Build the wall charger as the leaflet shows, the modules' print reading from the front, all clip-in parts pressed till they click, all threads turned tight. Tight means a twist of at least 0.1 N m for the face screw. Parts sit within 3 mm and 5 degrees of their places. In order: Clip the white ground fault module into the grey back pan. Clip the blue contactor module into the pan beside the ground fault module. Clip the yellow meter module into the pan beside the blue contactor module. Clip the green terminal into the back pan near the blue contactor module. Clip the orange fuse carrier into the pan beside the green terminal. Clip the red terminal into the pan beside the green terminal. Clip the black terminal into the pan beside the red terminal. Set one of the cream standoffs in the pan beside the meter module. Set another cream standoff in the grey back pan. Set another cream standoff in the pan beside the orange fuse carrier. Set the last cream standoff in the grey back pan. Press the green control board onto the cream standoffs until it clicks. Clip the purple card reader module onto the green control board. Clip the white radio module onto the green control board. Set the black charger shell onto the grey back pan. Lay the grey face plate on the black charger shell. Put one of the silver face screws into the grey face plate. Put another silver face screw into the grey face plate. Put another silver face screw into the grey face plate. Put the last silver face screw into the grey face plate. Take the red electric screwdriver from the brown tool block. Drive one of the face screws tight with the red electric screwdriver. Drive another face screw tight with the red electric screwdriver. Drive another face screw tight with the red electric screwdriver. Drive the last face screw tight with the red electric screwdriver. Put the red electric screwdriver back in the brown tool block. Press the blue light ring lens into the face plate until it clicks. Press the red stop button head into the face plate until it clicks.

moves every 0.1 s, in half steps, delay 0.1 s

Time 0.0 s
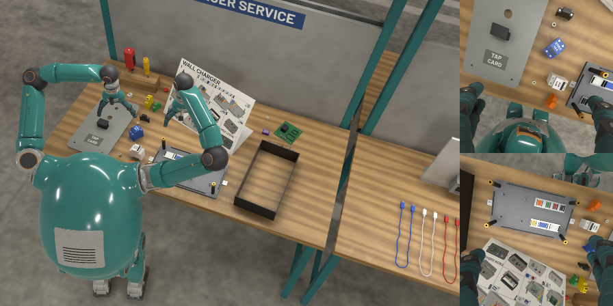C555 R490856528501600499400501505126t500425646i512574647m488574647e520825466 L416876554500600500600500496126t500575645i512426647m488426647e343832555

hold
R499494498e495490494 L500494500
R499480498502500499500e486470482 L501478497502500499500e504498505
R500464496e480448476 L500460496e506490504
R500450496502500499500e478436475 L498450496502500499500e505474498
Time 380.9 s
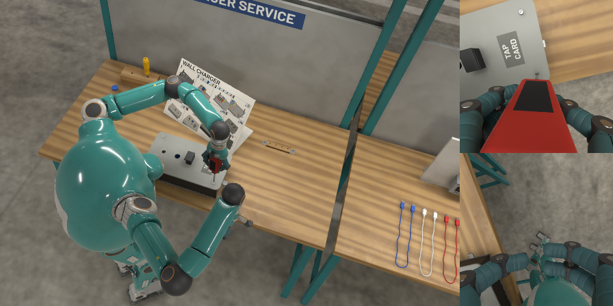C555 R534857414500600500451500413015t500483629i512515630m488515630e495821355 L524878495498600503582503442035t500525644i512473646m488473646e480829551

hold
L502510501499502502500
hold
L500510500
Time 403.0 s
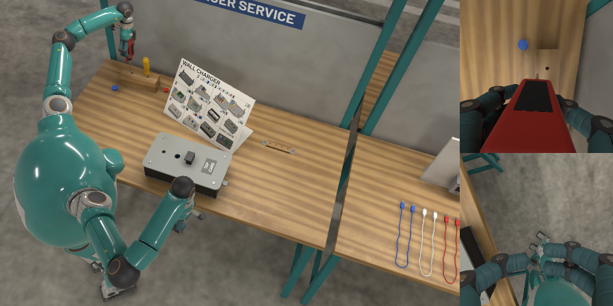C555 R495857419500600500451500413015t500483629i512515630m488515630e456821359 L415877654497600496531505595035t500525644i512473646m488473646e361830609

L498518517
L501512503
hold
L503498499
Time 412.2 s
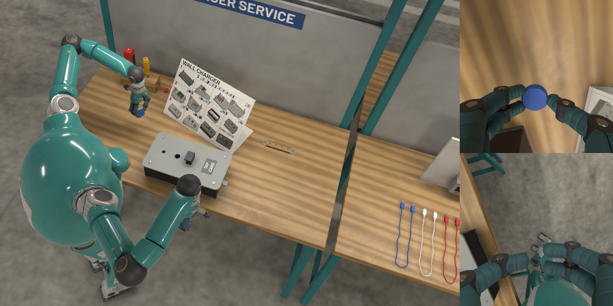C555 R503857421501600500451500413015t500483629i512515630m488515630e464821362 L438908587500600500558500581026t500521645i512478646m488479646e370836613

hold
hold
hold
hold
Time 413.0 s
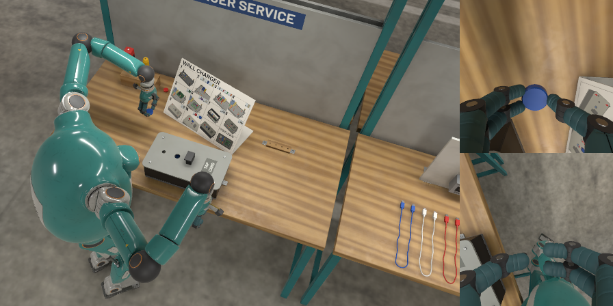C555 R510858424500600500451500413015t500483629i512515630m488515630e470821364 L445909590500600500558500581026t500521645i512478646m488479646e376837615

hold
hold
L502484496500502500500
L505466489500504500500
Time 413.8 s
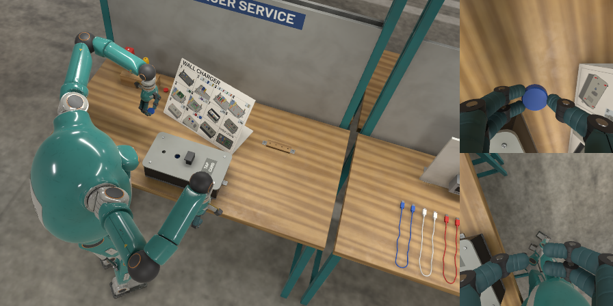C555 R509857423500600500451500413015t500483629i512515630m488515630e470821364 L449901583500600500563500578026t500521645i512478646m488479646e382836615

L549494415500518500500
L551498416500520500500e599508476
L551500416500522500500e598506469
L550500413500522500500e595508463
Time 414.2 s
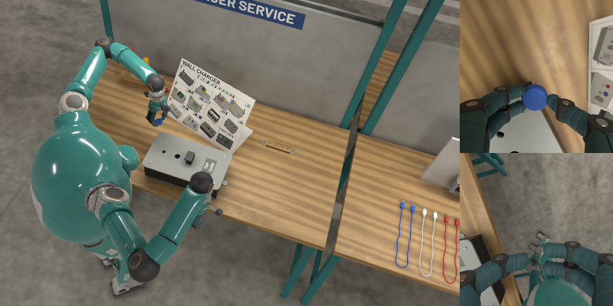C555 R509857424500600500451500413015t500483629i512515630m488515630e470821364 L460899564500600500574500568026t500521645i512478646m488479646e403838612

L550500413500520500500e592508455
L551500416498520499500e588506450
L551502416498518499500
L550502418500516500500
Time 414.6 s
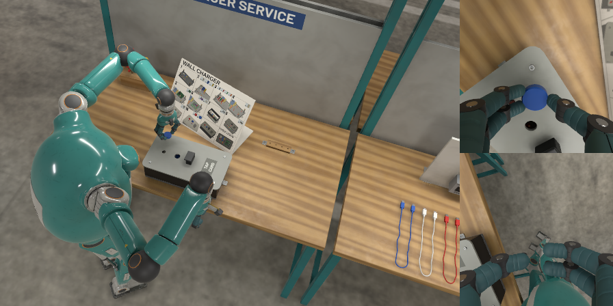C555 R509857423500600500451500413015t500483629i512515630m488515630e470821364 L472899546500600500583500555026t500521645i512478646m488479646e424840602

L542506429501514498500
L532518445498510499500
L518524469498506499500
L507522490
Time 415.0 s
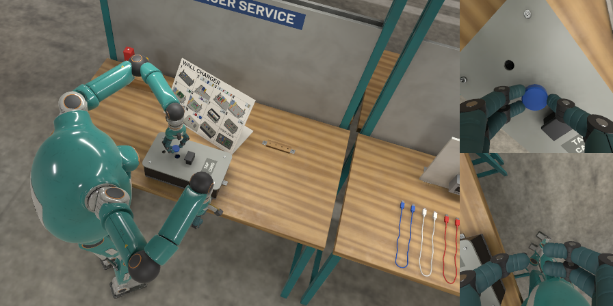C555 R509857423500600500451500413015t500483629i512515630m488515630e470821364 L482901530499600500589501546026t500521645i512478646m488479646e439842591

L501514498
hold
hold
hold
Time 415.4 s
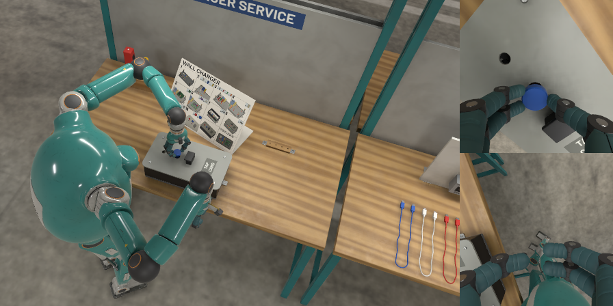C555 R509857423500600500451500413015t500483629i512515630m488515630e470821364 L482904528500600500589500545026t500521645i512478646m488479646e440844590

hold
L500504500
L502510501
L502512501501500503500
L500510500
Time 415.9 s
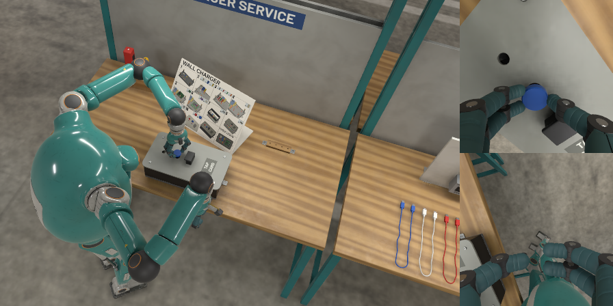C555 R509857423500600500451500413015t500483629i512515630m488515630e470821364 L483905529500600500589500545026t500521645i512478646m488479646e440844590

L500510500
L500512500
L500512500
L500510500
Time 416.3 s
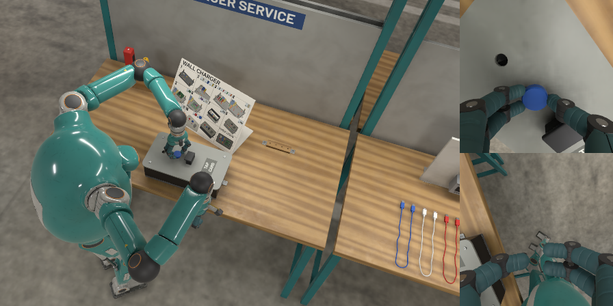C555 R509857423500600500451500413015t500483629i512515630m488515630e470821364 L483908529499600500589501545026t500521645i512478646m488479646e440846589

L500506500
hold
hold
Lt500489497m500510497
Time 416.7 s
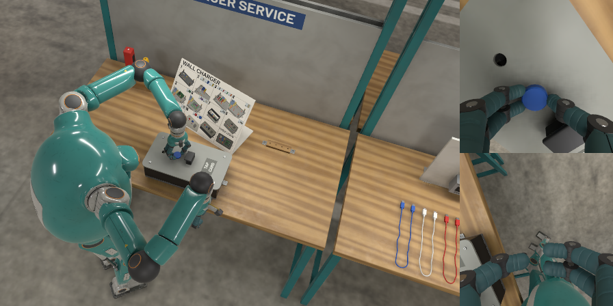C555 R509858423500600500451500413015t500483629i512515630m488515630e470821364 L483909529499600500589501545026t500521645i512478646m488479646e440847589

Lt500485494i500513496m500513495
L500504500t500471486i500524491m500524490
L500508500t500460474i500534483m500533483
L500512500t500460474m500533483
L499514502i500534483
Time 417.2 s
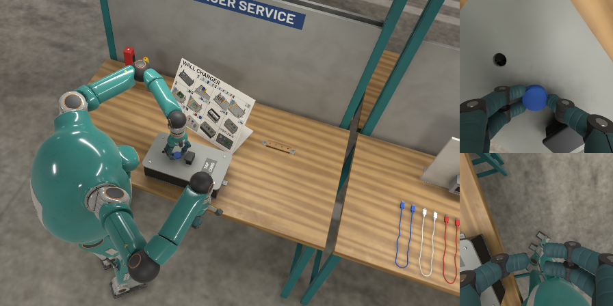C555 R509857423500600500451500413015t500483629i512515630m488515630e470821364 L483909528499600500589501545024t500520644i512479646m488480645e440847589

L499518502t500461476m500533484
L499522502
L499524502t500461475i500534484
L499528502
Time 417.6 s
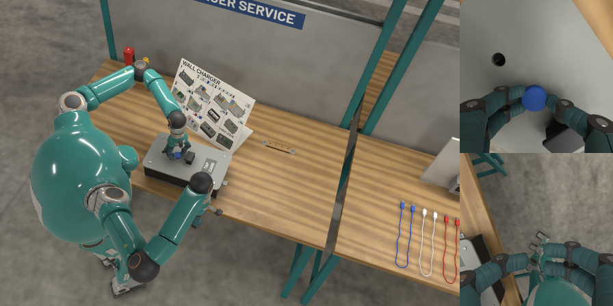C555 R509857423500600500451500413015t500483629i512515630m488515630e470821364 L483910528499600500589501545023t500519644i512479645m488480645e440847589

L499532502
L499534502
R504500502 L502502501
hold
L500502500
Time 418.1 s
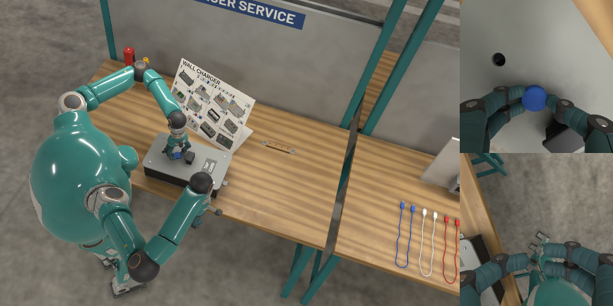C555 R509858423500600499451499413015t500483629i512515630m488515630e471821364 L483909528498600500589502545023t500519644i512479645m488480645e441847589

hold
hold
hold
L499504502t500472486i500524491m500523491
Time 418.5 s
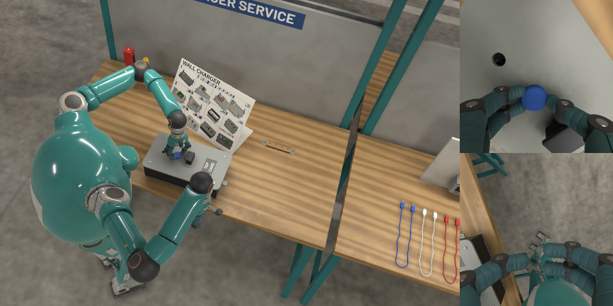C555 R509857424500600500451500413015t500483629i512515630m488515630e470821364 L483909528499600500589501545023t500519644i512479646m488480645e441847589

R500502500 Lt500493498i500506499m500506499
Lt500501500i500499500m500499500
L499504502t500502500i500498500m500498500
L499504502t500503500i500497500m500497500
Lt500505500i500495500m500495500
Lt500508501i500493501m500493501
Lt500509501i500492501m500492501
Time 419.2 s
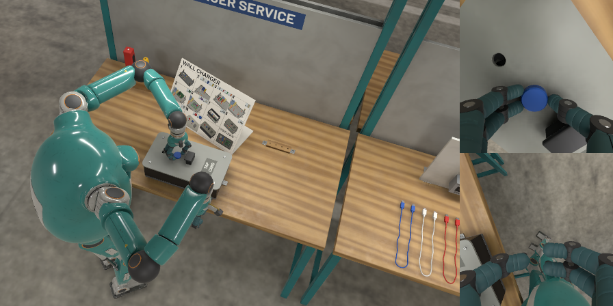C555 R509858423500600500451500413015t500483629i512515630m488515630e470821364 L483909529499600500589501545031t500524644i512476646m488476646e440847589

Lt500509501i500492501m500493501
Lt500507501i500493501m500494501
Lt500505501
Lt500502500i500499500m500499500
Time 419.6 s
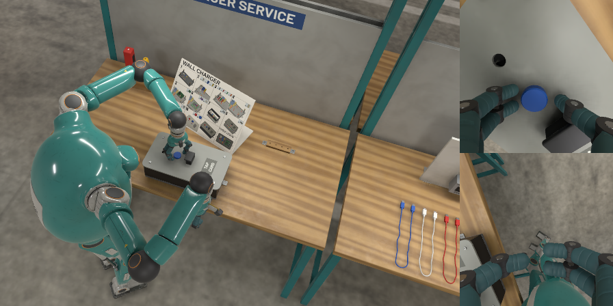C555 R509858423500600500451500413015t500483629i512515630m488515630e470821364 L483909529499600500589501545047t500533645i512469646m488469646e440847589

L500498500t500492499i500506499m500506499
L500480500t500483496i500514497m500513497
L500452500500498500500t500475492i500520495m500519495
L498422499500494500500t500504501i500497501m500496501
L498404499500490500500
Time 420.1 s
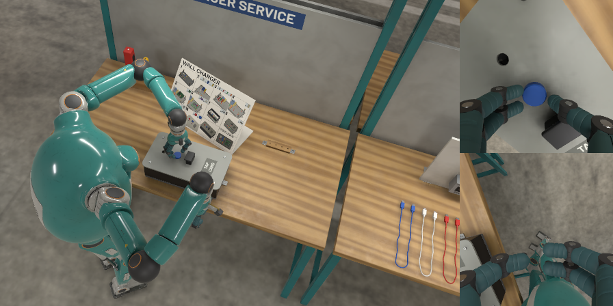C555 R509858424500600500451500413015t500483629i512515630m488515630e470821364 L483904529499600500589501546022t500519642i512479644m488480644e440844589

L500394500500488500500t500516505m500488503
L499392502502488501500
L497392505502486501500
L488396514500484500500
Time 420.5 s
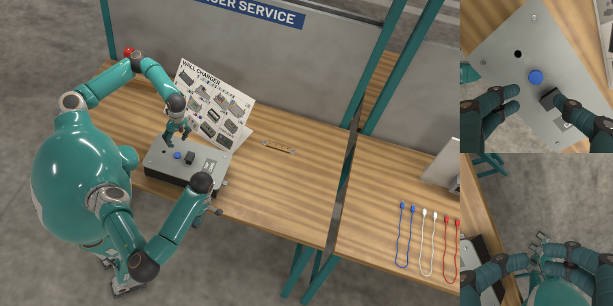C555 R509858424500600500451500413015t500483629i512515630m488515630e470821364 L482881529499600500585501553042t500530645i512471646m488471646e439832588

L471410535500484500500
L456430556500484500500e438446534
L443458574499482502500e417456550
L434482583499480502500e408480559
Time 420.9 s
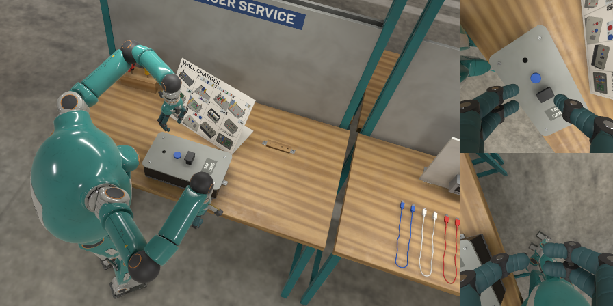C555 R509858423500600500451500413015t500483629i512515630m488515630e470821364 L477861536500600500578500563044t500531645i512470647m488471646e431820592

L430498586500480500500
L432500587502480501500
L433500585502480501500
L433500585500480500500
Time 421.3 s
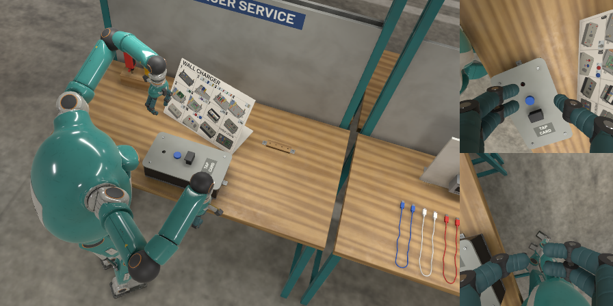C555 R509858424500600500451500413015t500483629i512515630m488515630e470821364 L461859554500600500567500574044t500531645i512470647m488471646e409818604

L434502587499478502500
L439500590501478503500
L453500597502478501500
L471500602500478500500
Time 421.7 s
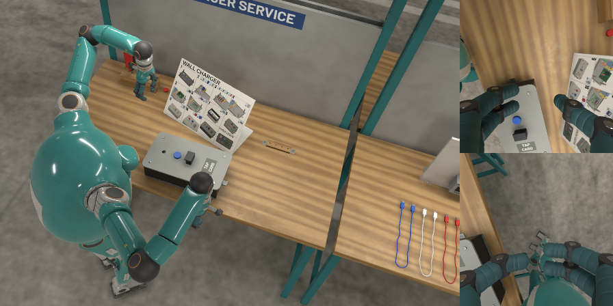C555 R509858424500600500451500413015t500483629i512515630m488515630e470821364 L446859573500600499554501584044t500531645i512470647m488471646e385820611

L492500608500478500500
L510500608502478501500
L525500607502478501500
L532500606502478501500e517502502
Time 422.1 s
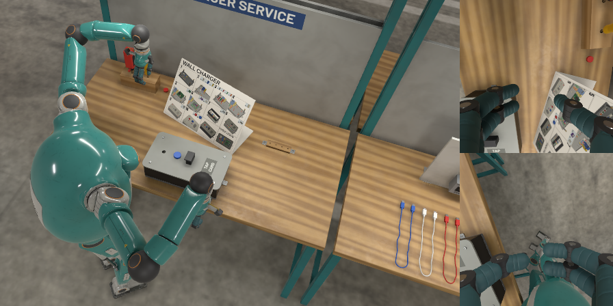C555 R509858424500600500451500413015t500483629i512515630m488515630e470821364 L443859597500600499539501592044t500531645i512470647m488471646e374823612

L536500606503478499500
L536500606503478499500
L535502605503478499500
L536506606503480499500
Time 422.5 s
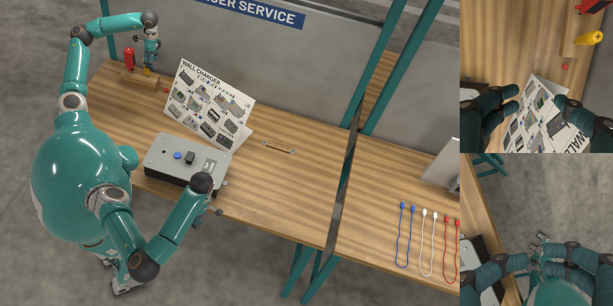C555 R509858424500600500451500413015t500483629i512515630m488515630e470821364 L450859620500600499523501597044t500531645i512470647m488471646e380824612

L536520601503480499500
L532542588503480499500
L526570564503482499500
L518594540501482498500
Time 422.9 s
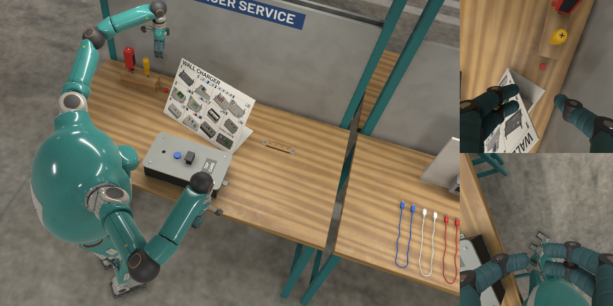C555 R509858424500600500451500413015t500483629i512515630m488515630e470821364 L456864642500600499507501600044t500531645i512470647m488471646e391827612

L511606519501482498500
L504610504501482498500
L501610498500484500500
L501610498500486500500
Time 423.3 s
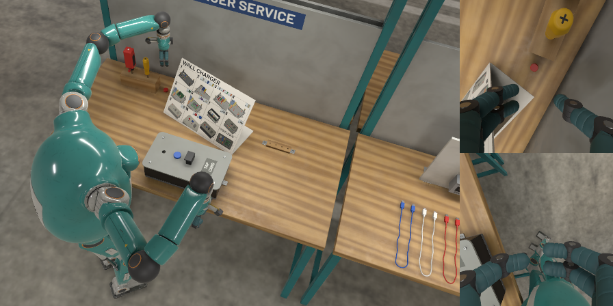C555 R509858424500600500451500413015t500483629i512515630m488515630e470821364 L458886648500600500493500600044t500531646i512470647m488471646e392835614

L503610499501486498500
L501608498501488498500
L500596500500490500500
L500582500500492500500
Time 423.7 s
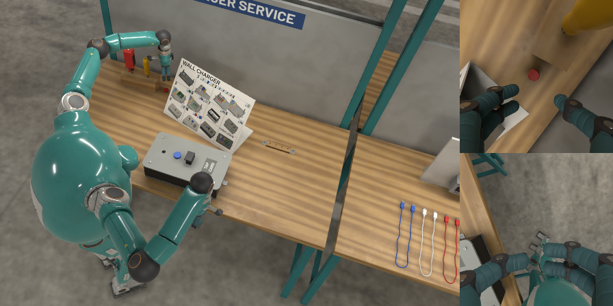C555 R509858424500600500451500413015t500483629i512515630m488515630e470821364 L458910648500600500483500599044t500531645i512470647m488471646e391844615

L500556500
L501532498
L501514498
hold
